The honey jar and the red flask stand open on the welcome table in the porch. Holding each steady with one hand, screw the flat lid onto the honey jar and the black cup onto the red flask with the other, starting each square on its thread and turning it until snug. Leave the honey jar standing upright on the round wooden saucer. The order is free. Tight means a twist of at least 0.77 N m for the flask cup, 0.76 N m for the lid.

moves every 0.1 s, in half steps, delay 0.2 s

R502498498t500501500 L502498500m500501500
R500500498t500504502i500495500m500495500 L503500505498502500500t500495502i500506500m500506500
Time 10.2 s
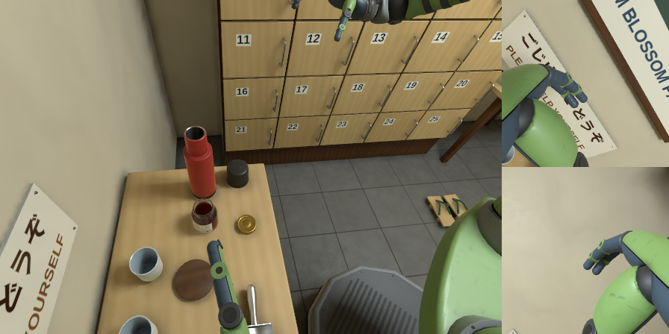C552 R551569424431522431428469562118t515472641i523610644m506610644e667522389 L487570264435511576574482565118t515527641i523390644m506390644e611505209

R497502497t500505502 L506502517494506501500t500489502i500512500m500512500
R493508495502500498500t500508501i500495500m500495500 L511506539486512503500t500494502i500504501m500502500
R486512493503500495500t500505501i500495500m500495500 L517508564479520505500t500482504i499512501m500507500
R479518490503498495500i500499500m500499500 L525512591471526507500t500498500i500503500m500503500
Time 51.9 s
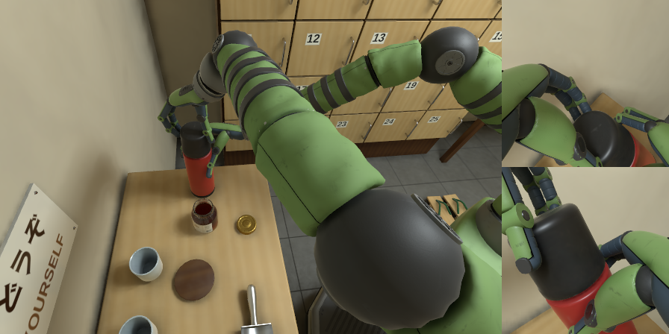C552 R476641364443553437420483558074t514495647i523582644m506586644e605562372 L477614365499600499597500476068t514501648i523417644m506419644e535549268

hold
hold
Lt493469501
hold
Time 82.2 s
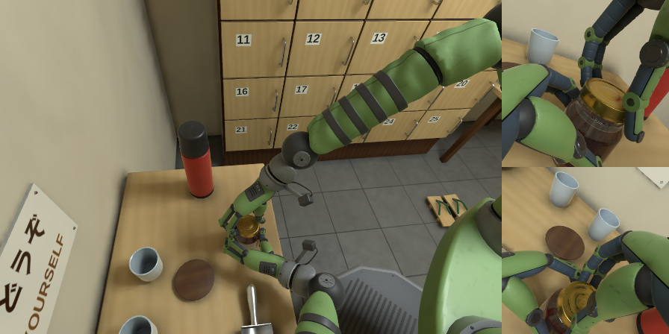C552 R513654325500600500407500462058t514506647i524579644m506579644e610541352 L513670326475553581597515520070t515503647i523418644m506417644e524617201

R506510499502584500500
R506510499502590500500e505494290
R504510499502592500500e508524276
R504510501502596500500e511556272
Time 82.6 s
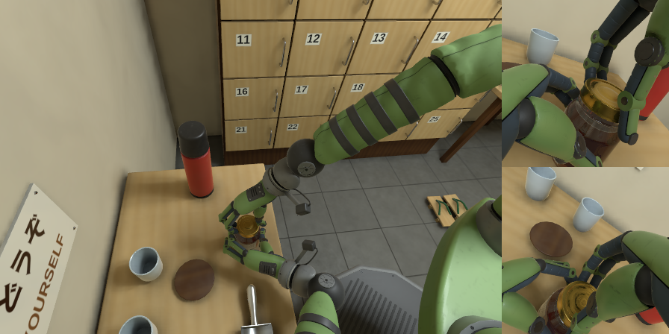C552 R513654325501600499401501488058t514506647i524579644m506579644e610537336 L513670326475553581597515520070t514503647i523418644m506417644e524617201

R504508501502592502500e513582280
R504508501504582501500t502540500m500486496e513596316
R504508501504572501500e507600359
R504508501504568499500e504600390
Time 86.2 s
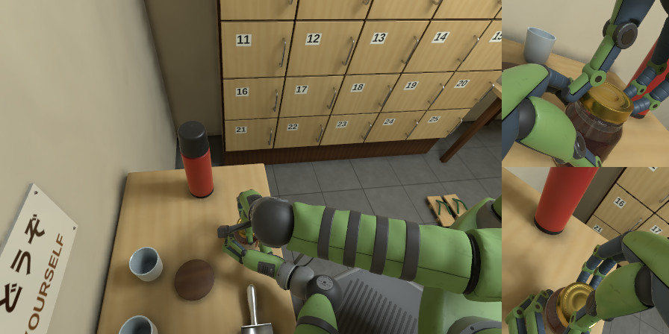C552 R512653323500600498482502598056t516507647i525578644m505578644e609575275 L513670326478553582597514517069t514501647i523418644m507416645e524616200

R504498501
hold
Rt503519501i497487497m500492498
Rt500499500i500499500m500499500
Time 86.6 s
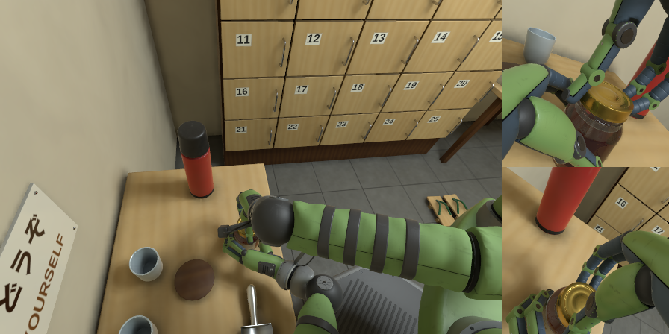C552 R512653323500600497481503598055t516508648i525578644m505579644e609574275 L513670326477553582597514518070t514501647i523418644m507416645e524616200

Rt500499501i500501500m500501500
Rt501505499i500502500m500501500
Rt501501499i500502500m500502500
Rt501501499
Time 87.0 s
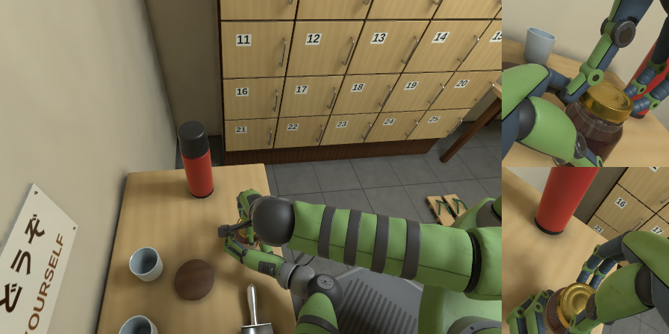C552 R512653323500600498481502598058t515506648i525579644m505579644e609574275 L513670326477553582597514518070t515502647i523418644m507417644e524616200

Rt501499499
Rt501501498
Rt500495497
Rt501501498i499499500
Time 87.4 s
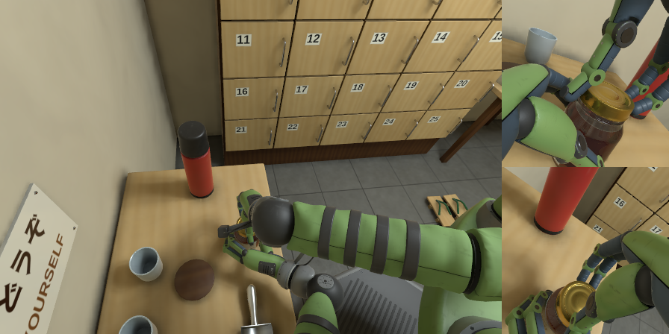C552 R512653323500600498482502598062t516505647i525582644m505582644e609574275 L513670326476553582597514519070t517502647i522418644m506417644e524616200

Rt500494498 Lt501469503m499515496
Rt500494497
Rt500495498
Rt500499499
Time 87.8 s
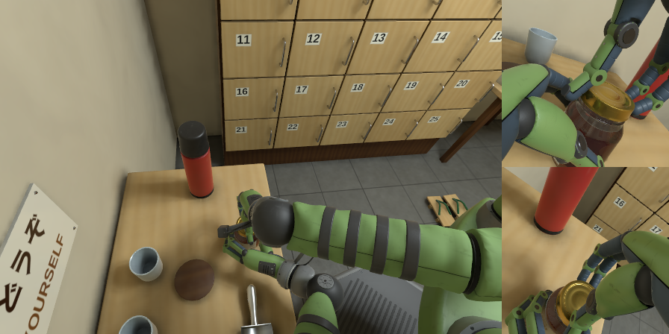C552 R512653323500600498482502598061t516506646i525583644m505583644e609574275 L513670326476553581597514519068t517501648i522418644m506417644e524616200

Rt501500498i500498499 Lt500472501
Rt500495498
Rt500494497
Rt500496498
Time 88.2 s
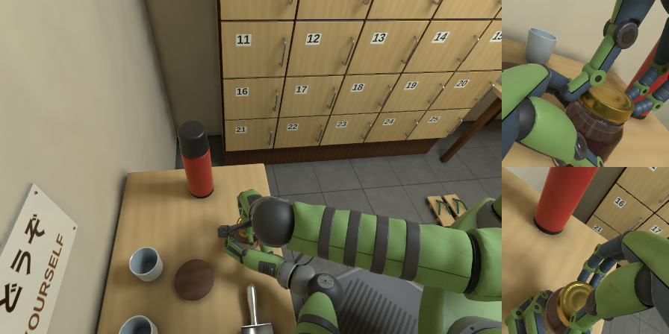C552 R512653323500600498482502598061t516506646i525582644m505582644e609574275 L513670326476553581597514519067t516500648i522419644m505418644e524616200

Rt500499499i500498500
R502498500t500500499
Rt500495498
Rt500496498
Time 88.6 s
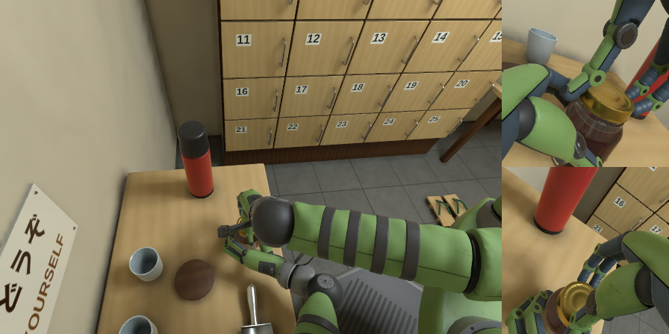C552 R512653323500600498482502598062t516505646i525582643m505582644e609574275 L513670326476553581597514519069t515502647i522419644m505418644e524616200

Rt500497497 Lt500468503i499525494m501514496
hold
hold
Rt500499498i500498500
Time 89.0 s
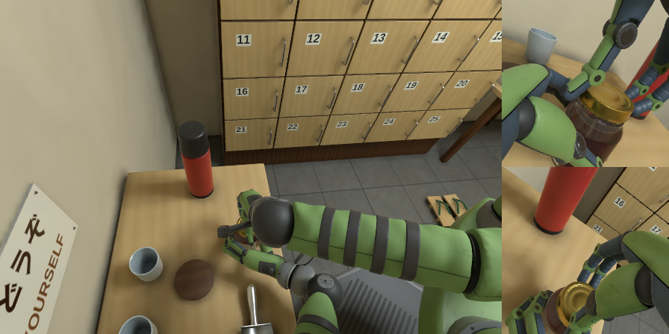C552 R512653323500600498482502598062t516505646i525581644m505582644e609574275 L513670326476553581597514519068t515501648i522419644m506418644e524616200

Rt500494498
Rt500495497
Rt500499498
Rt500495498
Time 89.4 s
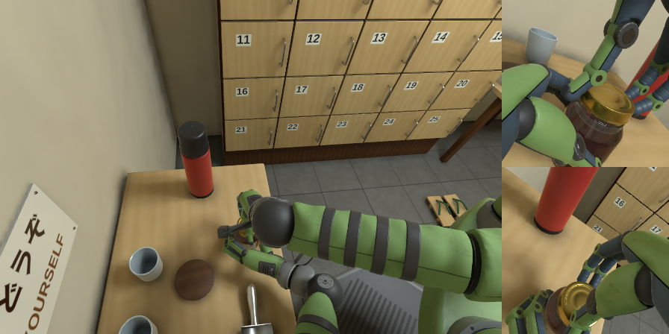C552 R512653323500600498482502598060t516507646i525582644m505583644e609574275 L513670326477553581597514519066t514498649i523419644m506417644e524616200

Rt500494497
Rt500495498
Rt500498497
hold
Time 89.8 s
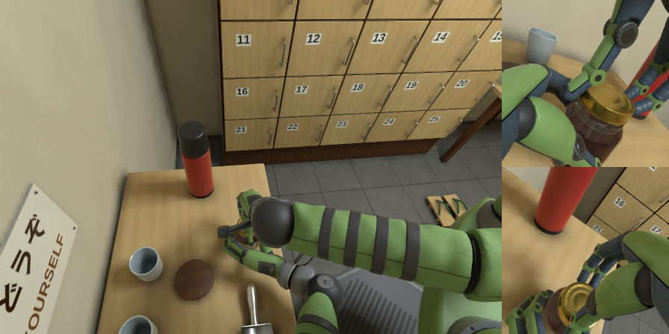C552 R512653323500600498482502598062t516505646i525581644m505582644e609574275 L513670326477553581597514519066t513499649i523419644m507417644e524616200

Rt500501498
Rt499493498 Lt503473502i498526494m499515496
Rt499493497
Rt500498498i500498501
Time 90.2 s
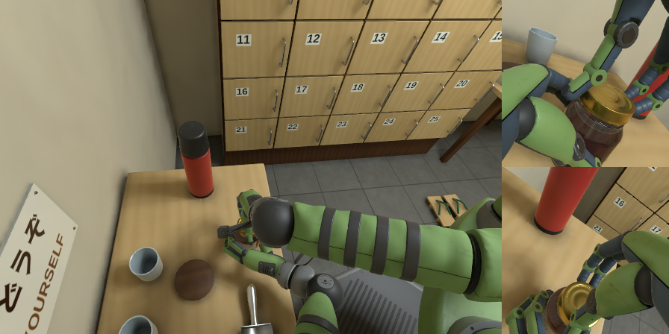C552 R512653323500600498482502598060t517507646i525582644m505583644e609574275 L513670326477553581597514519066t513499648i523419644m507417644e524616200

Rt499495498
Rt500500498i500499500
Rt499495498
hold
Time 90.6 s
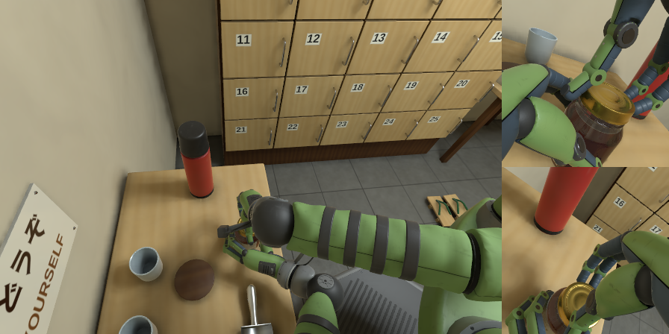C552 R512653323500600498482502598061t516506646i525581645m505582644e609574275 L513670326476553581597514519066t514500648i523419644m506418644e524616200

Rt499495497
Rt500500498
Rt500501498
Rt499494497
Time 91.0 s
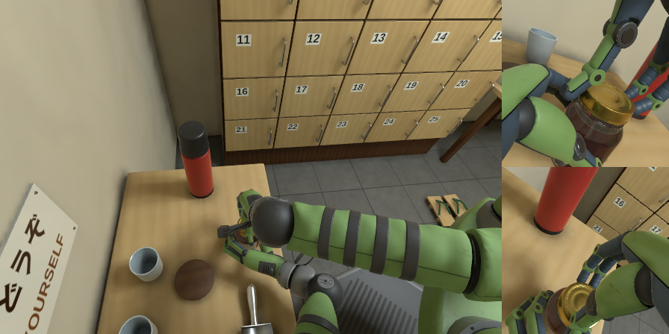C552 R512653323500600498482502598062t516505646i525581644m505582644e609574275 L513670326476553581597514519066t514500648i523419644m506418644e524616200

Rt499494498
Rt499495497
Rt500500498i499499499
Rt499495498
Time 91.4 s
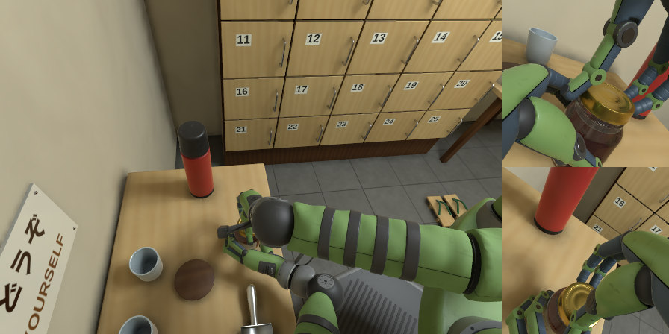C552 R512653323500600498482502598061t516506646i525581644m505583644e609574275 L513670326476553581597514519066t514500648i523419644m506418644e524616200

R505502503502498500500t499494497
R507508505504494501500t500498498
R509510504504478501500t499494497i500499500
R508510506502450502500t499501498
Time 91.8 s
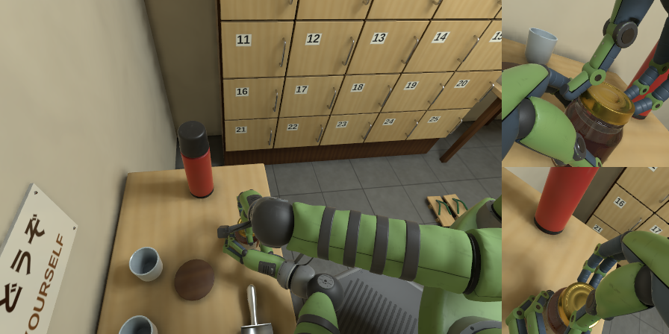C552 R512653323500600498482502598061t516505646i524581643m505582644e609574275 L513670326476553581597514519066t514500648i523419644m506418644e524616200

R508508508502428500500t498496498
R506504509502414500500t498496498
R508504506502426500500
R505502505500454502500t498501499i500498501
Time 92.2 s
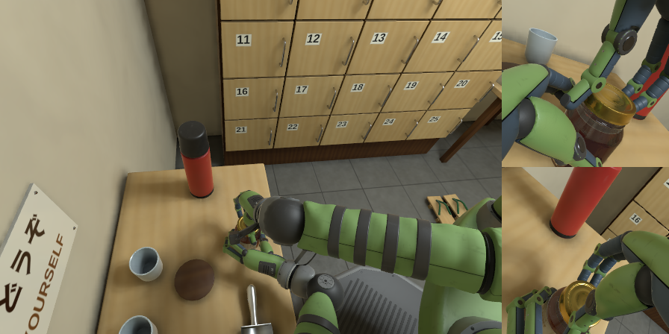C552 R512654323500600500465500594062t517505646i524582644m505582644e612569273 L513670326476553581597515519067t514500648i523419644m506418644e523616201

R505502503500480502500t497498498
Rt497501499
Rt498507505i498495499m501497499
Rt498506502
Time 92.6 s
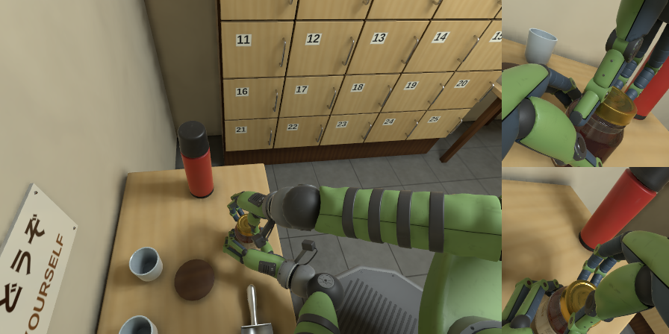C552 R513654324500600500432500574064t517503645i524582644m505582644e614558278 L513670326476553581597515519067t515500648i523419644m506418644e523616200

R503504503t499506500
R505506503t499504498i499496499m500498499
R505510503t500509500m500498500
Rt500511501i500495499
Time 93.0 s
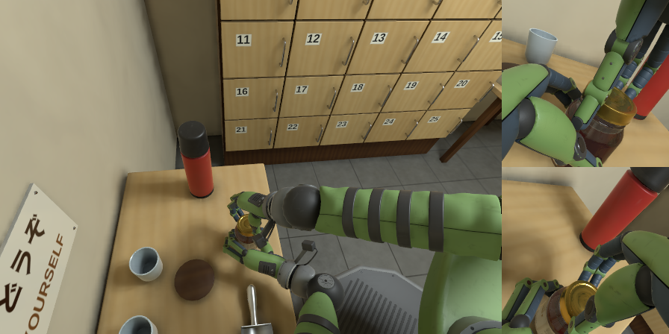C552 R513654324499600500432499573062t516503647i523580644m506581644e614558278 L513670326476553581597515519067t515500648i523419644m506418644e523616200

Rt500512502 Lt501473502i498525494m500514497
R503508505t500513502i499494500
hold
hold
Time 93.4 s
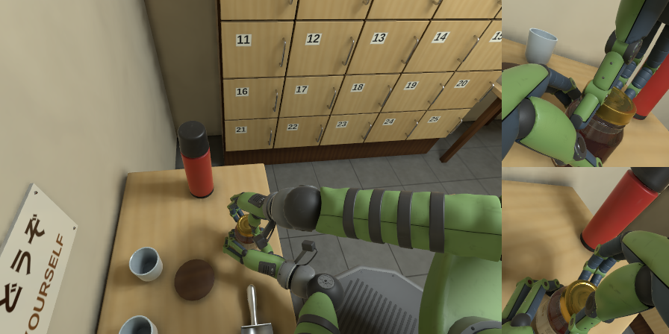C552 R513655324499600500431499573063t516502646i524580644m506581644e614558278 L513670326476553581597515519066t515500648i523419644m506418644e524616200

R503508505500512498500t500513502i499492499m500496499
R503508503500522498500t501514502
R503508503500530498500t501516502i499491498
R505508503500532500500
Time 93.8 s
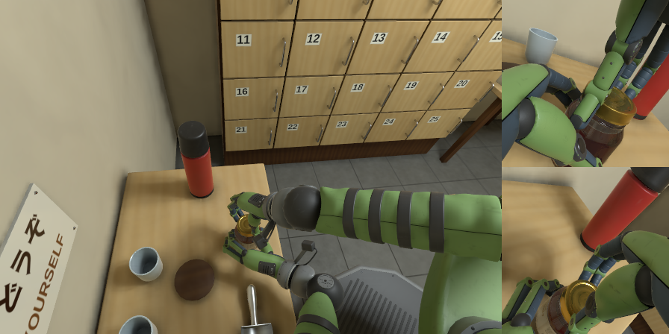C552 R513655324499600500432499573063t516503646i523580644m506581644e614558278 L513670326476553581597514519066t515499649i523420644m506418644e524616200

R505508503500534500500t503518502i499491498m499495499
R505508505500534500500
R503508505500536500500t505519503i498490499m499494499
R505508505500534498500t506520503i498489499m499493499
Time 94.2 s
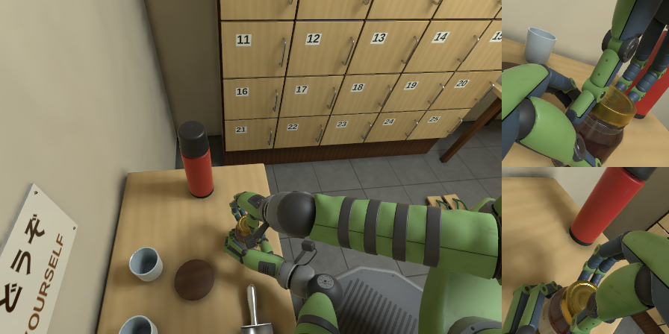C552 R512655323499600500446500584062t514503646i524579643m506581644e613564274 L513670326477553582597514518066t513499648i523420644m506418644e524616200

R505510505502526498500
Rt503520502i498489498m500491498
hold
Rt503522502i497488498m499490498
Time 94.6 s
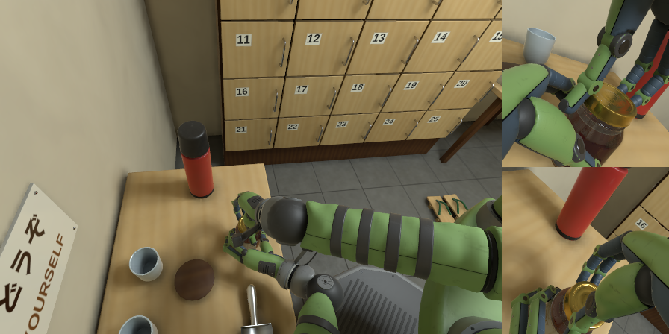C552 R512655323499600500461500592059t517506647i525578644m506582644e612570273 L513670326477553582597514518066t512500648i523420644m507418644e524616200

Lt504473502
R502498502500500500500t503523501i497487497
Rt503524501i497486497m500489498
hold
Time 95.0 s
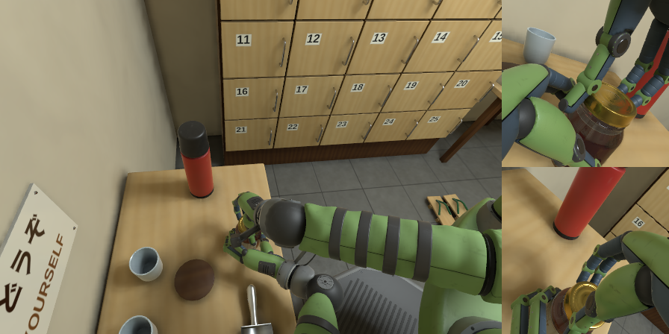C552 R512655323499600500462499593058t517507647i525578644m505582644e612571273 L513670326478553582597514517066t512500648i523420644m507418644e524616200

Rt502525501i498485497m500487497 Lt505473502
Rt500524501i498484497
R502498502500500500500
Rt499525501i498483496m500486497
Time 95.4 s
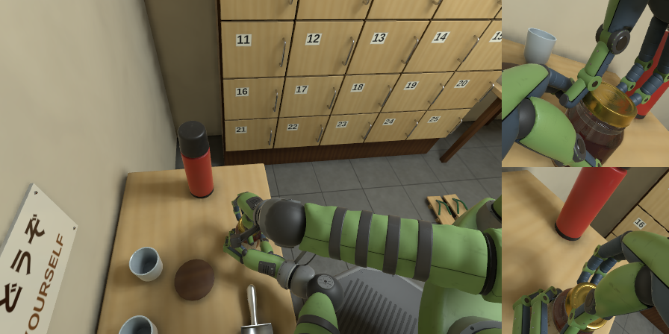C552 R511654323498600500461499592056t520509647i524578644m505583644e612570273 L513670326477553582597515518066t514500648i523420644m507418644e523616200

R504498501t499526501i498483496
Rt498527501i498482496m500485497
Rt498528500i498482495m500485496
Rt499515501i499490498m500491498
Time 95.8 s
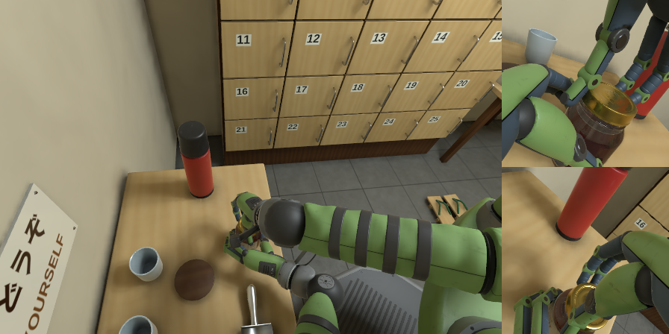C552 R511654322499600500461499592054t520510647i524577644m505583645e612570273 L513670326476553581597515519067t515501648i523420644m507419644e524616200

Rt500501500i500499500m500499500
Rt501499500i500501500m500501500
Rt500499500i500501500m500501500
Rt500499500i499502500m500502500
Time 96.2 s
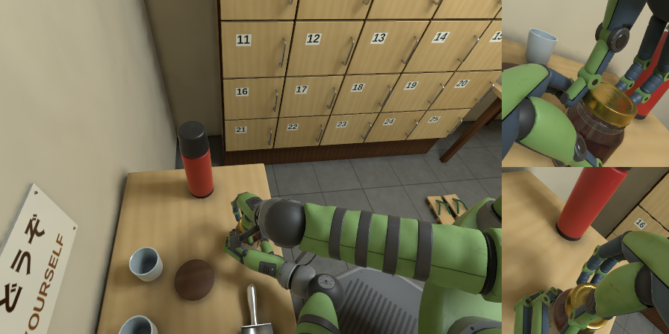C552 R511654322498600500461499592055t519510647i524577644m505583645e612570273 L513670326476553581597515519067t515501648i523420644m506419644e524616200

Rt500498500i499502500m500502500
Rt498489498i499508500m501507499
Rt496484496i499511499m501508499
Rt495485495i500508499m501504499
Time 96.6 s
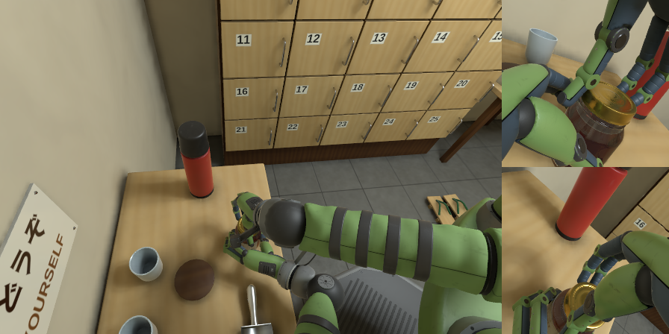C552 R511654322499600500461499592061t520507647i524580644m505585645e612570273 L513670326476553581597515519067t515501648i523420644m506419644e524616200

R502498500t497494498i500502500m501499500 Lt501473501i498524494m500512497
R507500505500498498500t499500500m500497500
R518504514499490496500
R524506523499466496500 Lt502470504i498523495
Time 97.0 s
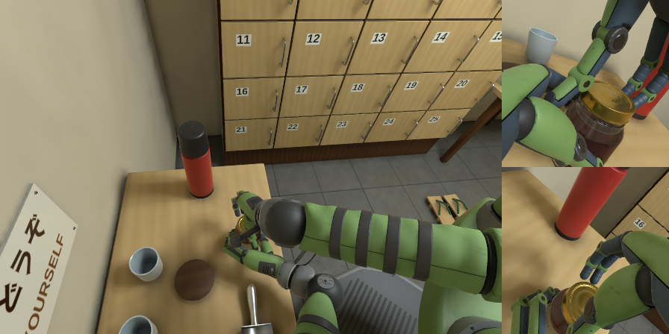C552 R511654323499600500461499592086t516491643i523591643m506592644e612570273 L513670326476553581597514519067t516501648i523420644m506419644e524616200

R519506520499428496500
R514506515500400498500t496501500
R512506509500386498500
R512506506498388500500t491499499
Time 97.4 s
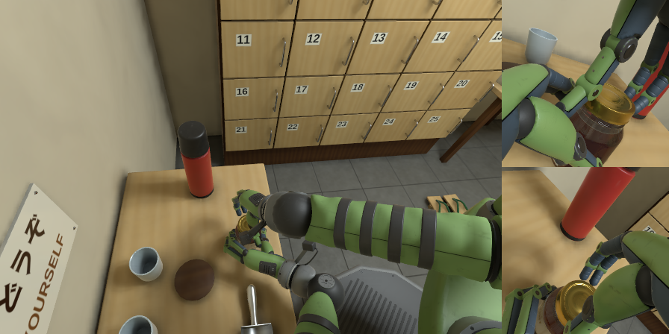C552 R513655325501600499446501584082t522492644i523590644m506590644e613563276 L513670326476553581597515519068t514502648i522420644m506418644e523617201

R505502503498394502500t493499499
R500492500497402503500t499500500
R498490500497418503500t502500500e489466702
R498488502497448503500e496486632
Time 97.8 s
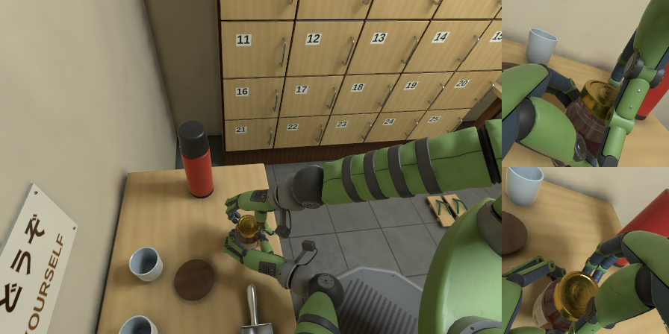C552 R515657327503600500406502534082t513493643i523590644m506590644e611541304 L513670326476553581597515519067t514501648i522420644m506418644e524617200

Re498498564
hold
hold
hold
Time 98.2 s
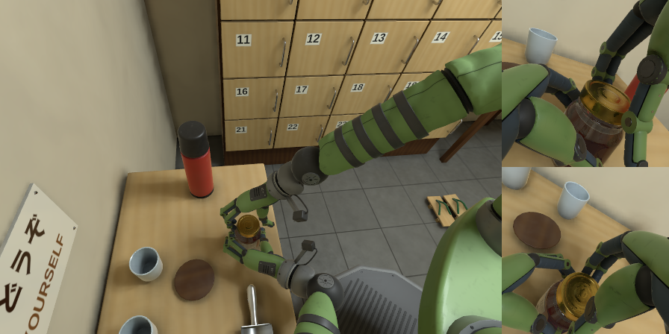C552 R514656327501600500400501498082t514493643i523590644m506590644e611536330 L513670326476553581597514519067t514501648i522420644m506418644e524616200

R495494497500498502500
R490488494501496504500t501507502i500495500m500497499 Lt501473502i499524494
R492488492t501502501i500498500m500498500
R497492497t500506501i500494500m500493500
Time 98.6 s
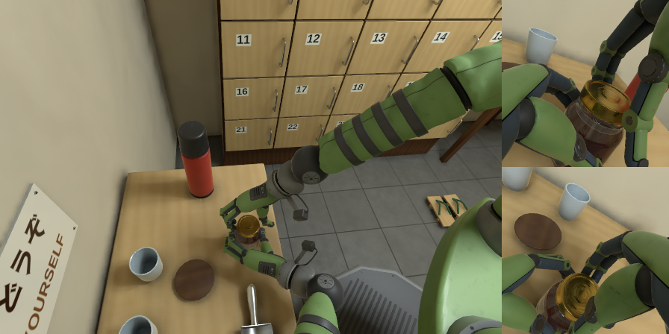C552 R514656327501600500400501498082t514493643i523590644m506590644e611537331 L513670326476553581597514519067t515501648i522420644m506418644e524616200

Rt500509501i500490500m500488500
Rt500511501i500488500m501488500
Rt500498500i500488500m501488500
Rt500507501i499495499m500498499
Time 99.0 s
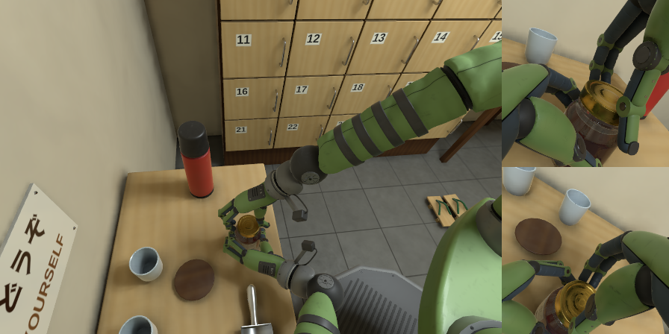C552 R513654326500600500400500496067t515499645i523582644m506582644e611537331 L513670326476553581597514519068t514502648i523420644m506418644e524616200

Rt501524504i498487497m500495498
R504500499t501541503i498480494m500492496
Rt502542502i498475493m500488496
Rt503540501i497473493m500486496 Lt503473502m499513497
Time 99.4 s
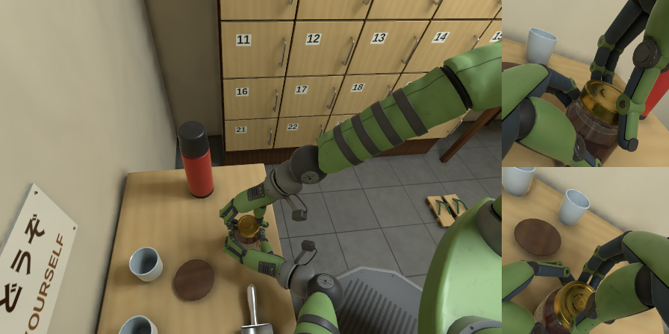C552 R513654326500600500400500496061t515502645i523579644m506577644e611537331 L513670326476553581597514519068t513501648i523420644m506418644e524616200

R502504500t504539501
R504506499
R504508499t505539500
hold
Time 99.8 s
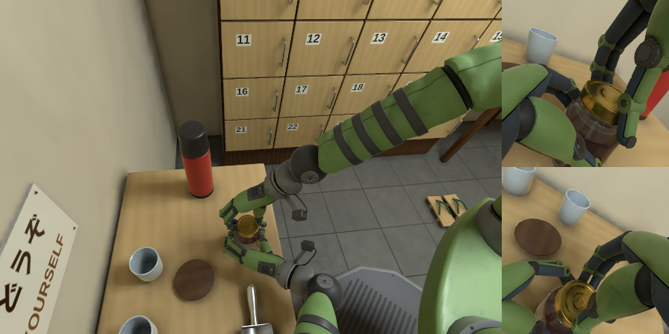C552 R513654326500600500400500496057t513506647i523579644m506578644e611536330 L512670326476553581597514519069t513503647i523420644m506418645e524616200

Lt504472503i498523495
R502506500
hold
Rt506539501m499487496
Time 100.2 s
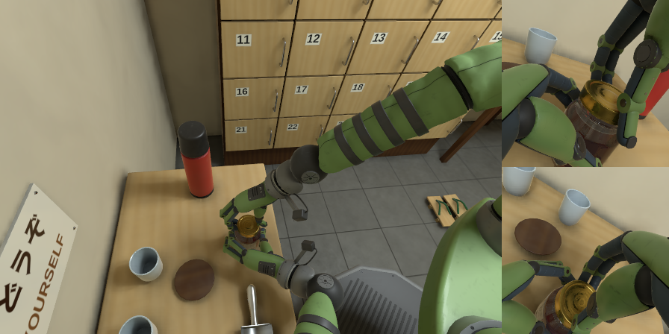C552 R513654326500600500400500496058t513505646i523579644m506577644e611537331 L513670326476553581597514519070t514503647i523420644m506418645e524616200

R502508500500510500500
R502508500500518500500
R502508498500526500500
R504510499500530502500
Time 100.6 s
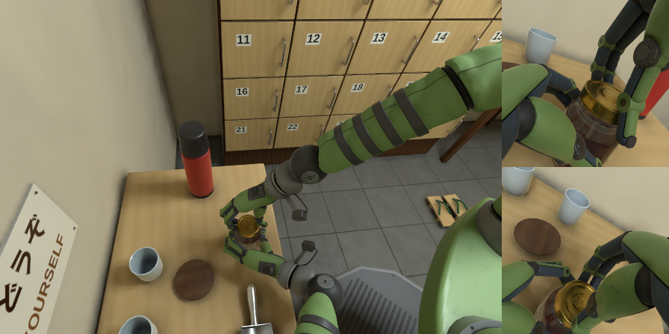C552 R513654326500600500400500499058t513504646i523578644m505577644e611537330 L513670326477553582597515519070t514503647i523419644m506418645e524616200

R504510499500530502500t509539501
R504510499500528502500 Lt505472503i497524494
R502510500500522500500t512539501
hold
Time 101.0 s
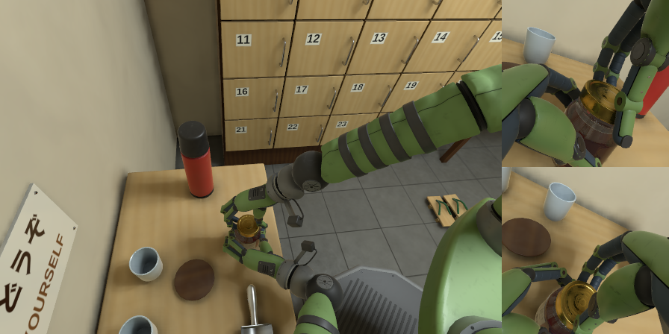C552 R513654326500600500401500512058t510505646i524578644m505577644e611537319 L513670326477553582597514518070t513503647i523419645m506417645e524616200

R502510502502512500500
Rt513540502
R502510502502510502500
R502510502500510502500t514540501 Lt507472503
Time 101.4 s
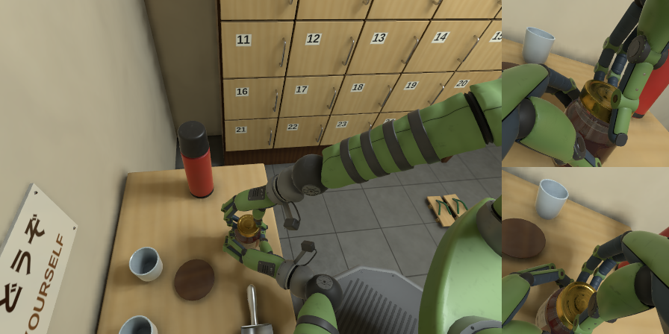C552 R513654325500600499402500520058t511504646i525577644m505577644e611538313 L513670327478553582597515517069t513502647i523419645m506417645e524616200

R502510502500512500500
R502510502500512500500
R504510501500512500500
R504510501500512502500t514540501
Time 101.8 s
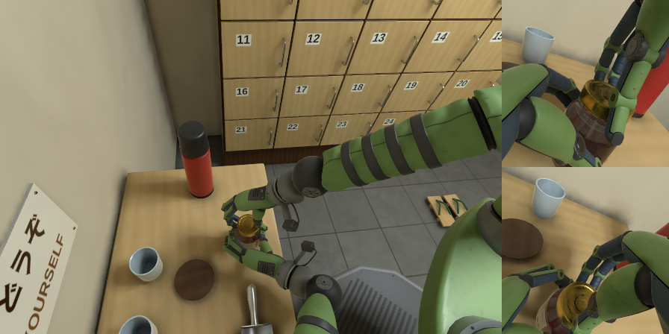C552 R513654325500600499403500523058t512504646i525577644m505577644e612539311 L513670327478553582598515516068t513501648i523419645m506417645e524615200

R504510501502512502500
R504510501502512502500
hold
R502498502500500500500 L502496500500500500500
